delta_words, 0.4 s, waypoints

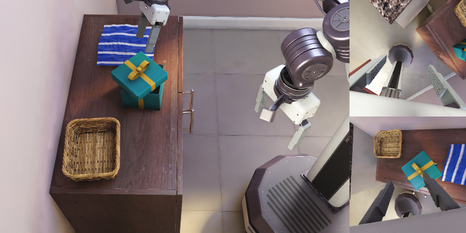R -85 891 839, -29 90 -32, -38 20 90, 73. L 232 739 454, 0 100 0, -54 0 84, 104. Camera 1975, 1 84 54, 100 -1 0

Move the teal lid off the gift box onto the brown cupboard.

R left 32 up 3 away 4 tipaway 5 ccw 24 tipleft 12 close 35 L right 0 tipaway 0
